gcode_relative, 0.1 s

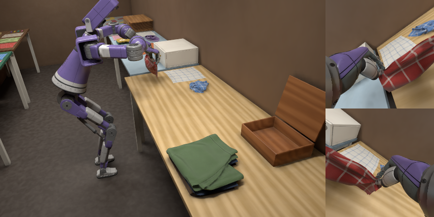R 518 -102 188, 14 0 -99, 99 0 14, 0, tips 15 40 125, 22 52 126, 2 46 124, -13 47 122. L 519 119 187, 13 0 -99, -99 0 -13, 0, tips 17 -46 121, 26 -55 125, 4 -51 124, -13 -49 121. Base. Camera 44 -1892 820, 24 84 -49, 95 -30 -5

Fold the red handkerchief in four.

T1 G91 G1 X0.0 Y0.0 Z0.0 A0.0 B0.0 C0.0 S0.4
